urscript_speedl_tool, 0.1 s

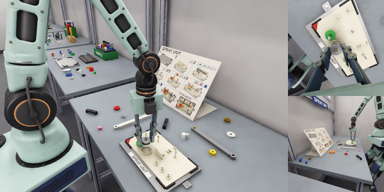R 1 441 514, -1 100 -1, 95 1 31, 33. Base. Camera 525, -1 47 88, 100 1 0

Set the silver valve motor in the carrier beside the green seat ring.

speedl(in_tool([-0.005, -0.003, 0.041, 0.00, 0.00, 0.00]), a=5)
rq_move(255)
set_base([0.000, 0.000, 0.00])
